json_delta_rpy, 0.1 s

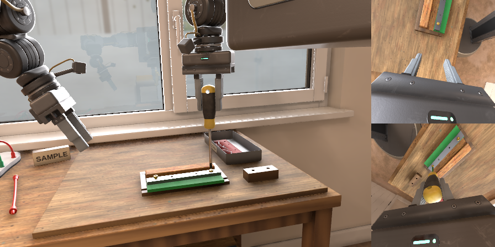R 452 -52 944, 0 0 -100, 82 57 0, 33. L 553 216 890, -17 -45 -88, -94 35 0, 56. Camera -41 326 1048, 82 -52 -23, -54 -84 -5

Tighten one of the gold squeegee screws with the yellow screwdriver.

{"right": {"position": {"x": -0.1, "y": 1.2, "z": 0.0}, "rotation": {"roll": 0.1, "pitch": -0.1, "yaw": 10.6}, "grip": 0.01}}
